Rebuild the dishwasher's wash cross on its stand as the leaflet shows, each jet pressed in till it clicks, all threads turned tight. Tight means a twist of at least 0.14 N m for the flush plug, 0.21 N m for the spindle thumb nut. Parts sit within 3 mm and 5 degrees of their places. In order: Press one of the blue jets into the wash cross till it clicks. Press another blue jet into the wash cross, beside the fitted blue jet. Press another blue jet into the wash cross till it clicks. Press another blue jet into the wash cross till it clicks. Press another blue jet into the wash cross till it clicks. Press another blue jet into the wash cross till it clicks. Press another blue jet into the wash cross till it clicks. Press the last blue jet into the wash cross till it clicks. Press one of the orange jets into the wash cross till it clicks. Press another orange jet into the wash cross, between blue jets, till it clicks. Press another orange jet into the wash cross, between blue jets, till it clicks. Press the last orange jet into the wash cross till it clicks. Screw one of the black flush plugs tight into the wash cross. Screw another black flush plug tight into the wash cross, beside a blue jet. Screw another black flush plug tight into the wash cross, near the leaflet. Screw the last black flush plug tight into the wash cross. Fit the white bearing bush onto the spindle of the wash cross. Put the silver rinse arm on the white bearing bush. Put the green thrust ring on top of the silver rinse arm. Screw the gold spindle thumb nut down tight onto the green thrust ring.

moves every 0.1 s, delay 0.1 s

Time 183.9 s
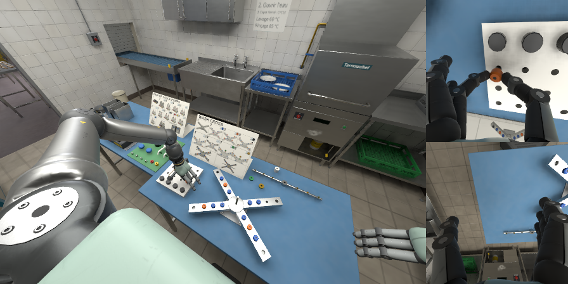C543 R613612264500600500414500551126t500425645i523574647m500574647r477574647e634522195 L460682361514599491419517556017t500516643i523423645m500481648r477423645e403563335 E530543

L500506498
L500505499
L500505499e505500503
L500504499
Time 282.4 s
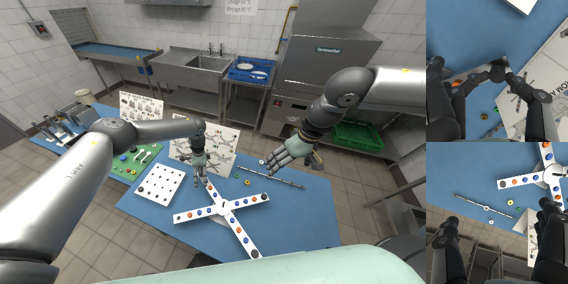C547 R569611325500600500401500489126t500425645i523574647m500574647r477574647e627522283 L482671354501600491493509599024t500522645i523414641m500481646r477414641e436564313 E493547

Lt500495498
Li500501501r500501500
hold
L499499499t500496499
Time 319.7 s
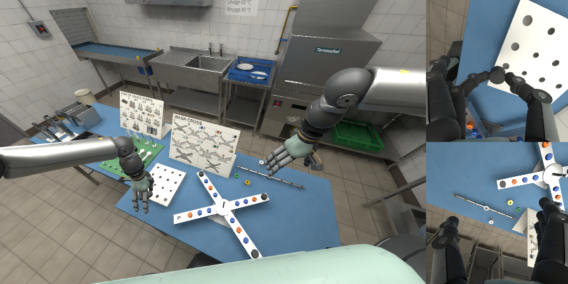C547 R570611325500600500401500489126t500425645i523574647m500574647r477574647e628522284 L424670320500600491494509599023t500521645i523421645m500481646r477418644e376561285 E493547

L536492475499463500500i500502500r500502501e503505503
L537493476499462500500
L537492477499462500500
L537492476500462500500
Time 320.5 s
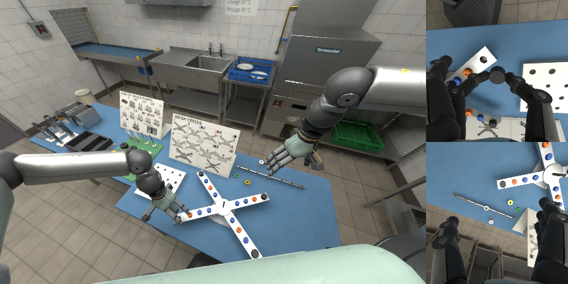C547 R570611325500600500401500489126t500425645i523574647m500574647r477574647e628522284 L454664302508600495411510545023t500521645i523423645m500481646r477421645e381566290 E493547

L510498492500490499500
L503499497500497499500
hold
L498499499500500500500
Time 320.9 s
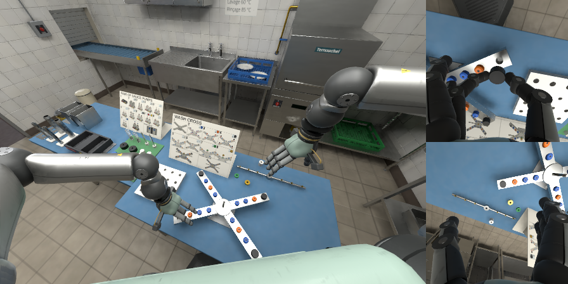C547 R570611325500600500401500489126t500425645i523574647m500574647r477574647e627522284 L459662298509600497404510527023t500521645i523423645m500481646r477421645e384568292 E493547

L499501499
L499506496
L499512494
L499513495
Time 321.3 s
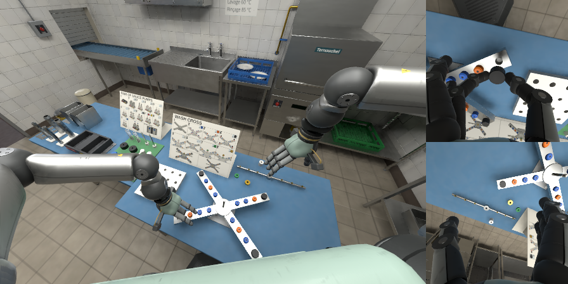C547 R570611325500600500401500489126t500425645i523574647m500574647r477574647e627522284 L459664297509600497404510527023t500521645i523423645m500481646r477421645e384570291 E493547

L499512497
L499511499
L499510499501500500500
L499508499
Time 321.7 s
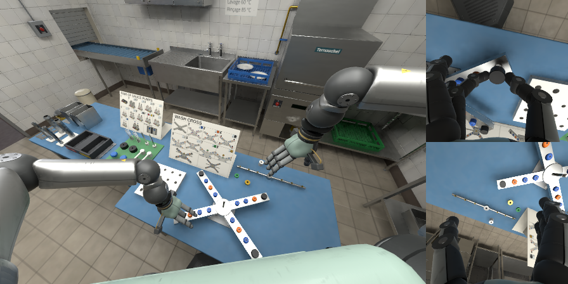C547 R570611325500600500401500489126t500425645i523574647m500574647r477574647e628522284 L459670297509600497404510527023t500521645i523423645m500481646r477421645e384573291 E493547

L500507499
hold
L499503498
hold
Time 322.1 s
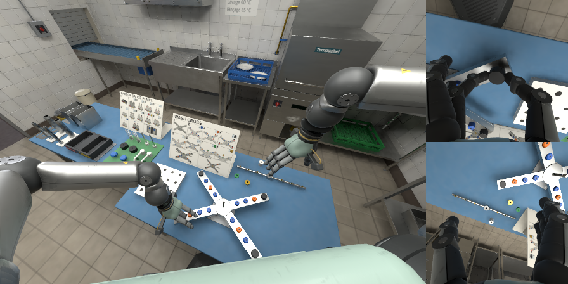C547 R570611325500600500401500489126t500425645i523574647m500574647r477574647e627522284 L459672297509600498404510527022t500521644i523423645m500480646r477421645e384574291 E493547

hold
L499503499500515500500t500487496i500499500m500522492
L499504499500532500500m500523491r500501500
L499504499500544500500e511493511
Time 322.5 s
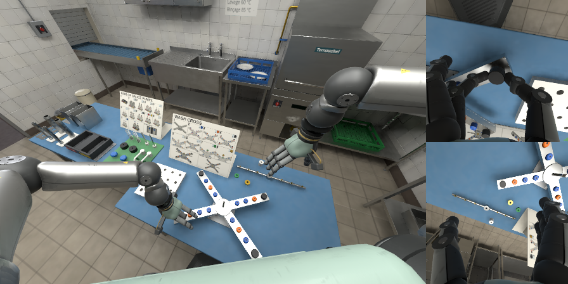C547 R570611326500600500401500489126t500425645i523574647m500574647r477574647e627522284 L459672297509600497407510536022t500520644i523423645m500480646r477421645e385574291 E493547

L499504499500551501500e514490515
L499504499500554501500
L499502498500555500500
L499501498500556500500
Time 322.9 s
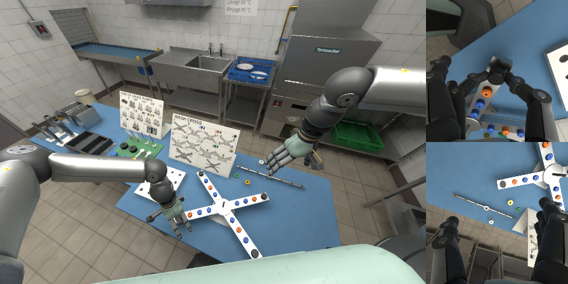C547 R570611326500600500401500489126t500425645i523574647m500574647r477574647e627522284 L459673297504600492454509588022t500520644i523422645m500480646r477422645e390570296 E493547

L499502498501556500500e519490514
L499502499501556500500
L498502499501556500500
L498502499501555500500t500486495
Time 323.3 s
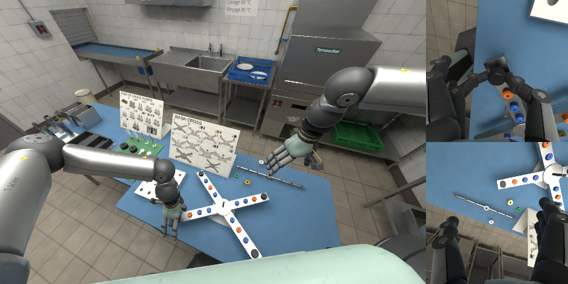C547 R570611326500600500401500489126t500425645i523574647m500574647r477574647e627522284 L459673297497600491535509593022t500520645i523422645m500481646r477422645e397566302 E493547

L498502499500555500500
L499502499500555500500
L498502499501556500500e514491507
L498502499501555500500
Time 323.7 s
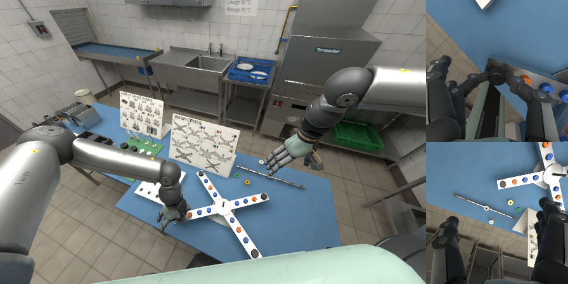C547 R570611326500600500401500489126t500425645i523574647m500574647r477574647e627522284 L459673297491600497596509526022t500520645i523422645m500481646r477422645e404562306 E493547

L499502499501555500500
L499502499501556500500
L499502499501554500500e504491502
L499502499501548500500
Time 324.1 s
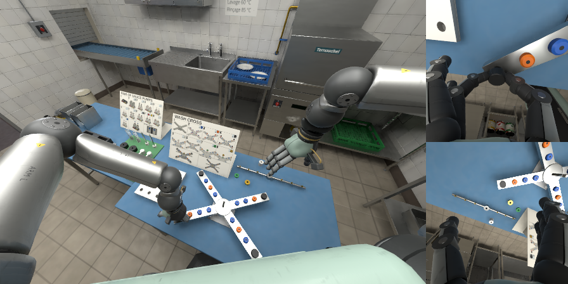C547 R570611326500600500401500489126t500425645i523574647m500574647r477574647e627522284 L459673297492600505584510447021t500520645i523422645m500481645r477422645e407557308 E493547

L500502500500538500500t500489496m500516494
L500500500500522499500t500496499m500506499
L500498500500505499500t500501500m500501500
L499498499500486500500m500500499
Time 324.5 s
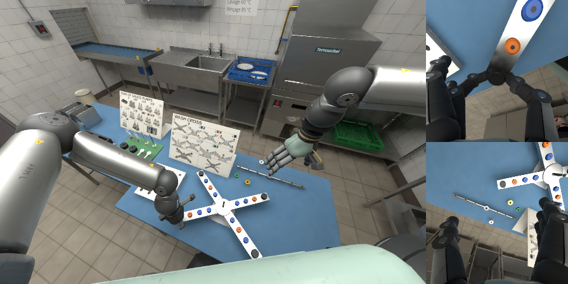C547 R570611325500600500401500489126t500425645i523574647m500574647r477574647e627522284 L459673297495600508553509415022t500521645i523422645m500481646r477422645e406556308 E493547

L500499499500469500500t500501500m500500499
L500499499500456500500m500499499
L499499499500448500500t500502500m500497500e500506500
L498499499500445500500t500503500m500497500
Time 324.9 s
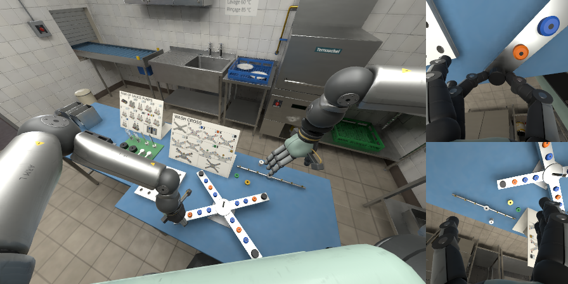C547 R570611325500600500401500489126t500425645i523574647m500574647r477574647e627522284 L459673297492600505582509444026t500523645i523422645m500479646r477422645e407558308 E493547

L499499499500444500500
L499499499499444500500i500497499r500497499
L498499500499444500500i500490495r500490495
L499500499500444500500t500501500i500486492r500486492
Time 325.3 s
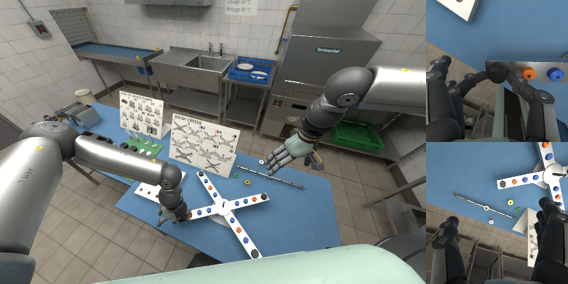C547 R570611325500600500401500489126t500425645i523574647m500574647r477574647e627522284 L459672297491600498597509524031t500525645i523421644m500476646r477422645e404562306 E493547

L499500499500444500500i500486492m500499501r500486492e488506493
L499500500500445500500i500487491r500487491
L499499500500445500500i500490492r500489492
L499499499499444500500i500495496r500495496
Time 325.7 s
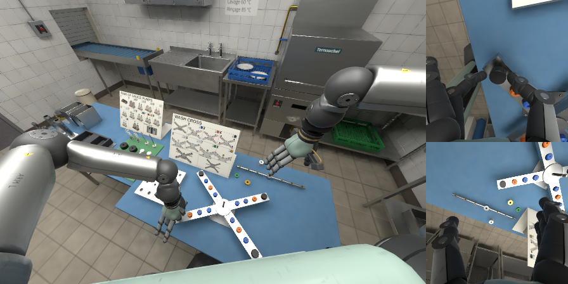C547 R570611325500600500401500489126t500425645i523574647m500574647r477574647e627522284 L459673297496600492546509588033t500526645i523404635m500475647r477404635e399565303 E493547

L498499499499445500500i500495495r500493494
L498500499500445500500r500496496
L499500499500444500500e484508487
L499500498500445500500
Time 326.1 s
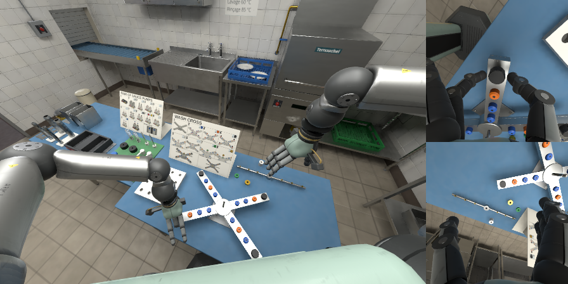C547 R570611325500600500401500489126t500425645i523574647m500574647r477574647e628522283 L459673297504600491454510588033t500526645i523402633m500475647r477398630e389571295 E493547

L499500499500446500500t500498500m500502500
L499500499500452500500t500495500i500495496m500505500
L499500498500462500500t500495500m500505500e494505493
L499500499500478500500t500495500m500505500
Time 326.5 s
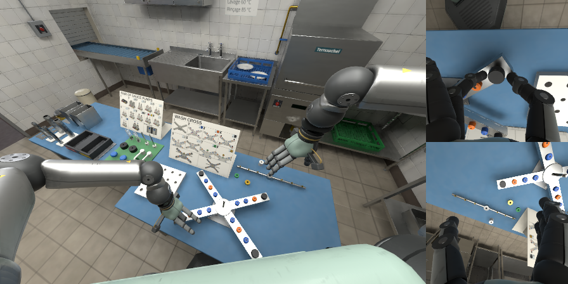C547 R570610325500600500401500489126t500425645i523574647m500574647r477574647e628522284 L459673297508600497406509532028t500524645i523401632m500478647r477398629e385574291 E493547

Lt500495500m500501500
Lt500497500
Lt500495498i500500499m500510497r500501502
Lt500490496i500503502m500519493r500504504
